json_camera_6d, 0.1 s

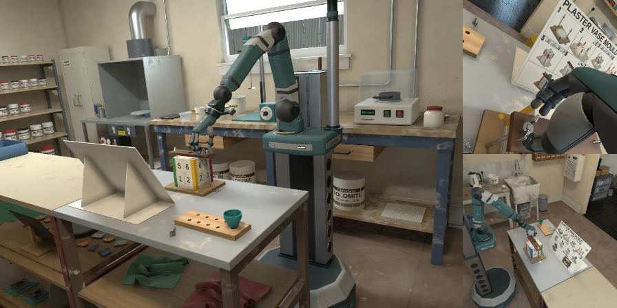R -110 -20 1458, 8 96 26, -86 20 -47, 35, tips 11 24 124, 24 73 126, 6 74 125. Base. Camera 1346, -8 -96 -26
{"arm": {"position": [-0.110, -0.020, 1.458], "rotation": [0.504, 0.187, -0.843, -0.860, 0.196, -0.471], "gripper": 0.035, "thumb": [0.011, 0.024, 0.124], "index": [0.024, 0.073, 0.126], "middle": [0.006, 0.074, 0.125]}, "base": [0.000, 0.000, 0.000]}

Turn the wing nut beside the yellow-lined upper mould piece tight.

{"arm": {"position": [-0.108, -0.015, 1.440], "rotation": [0.534, 0.180, -0.826, -0.842, 0.203, -0.500], "gripper": 0.041, "thumb": [0.014, 0.018, 0.125], "index": [0.024, 0.073, 0.126], "middle": [0.006, 0.073, 0.125]}, "base": [0.000, 0.000, 0.000]}
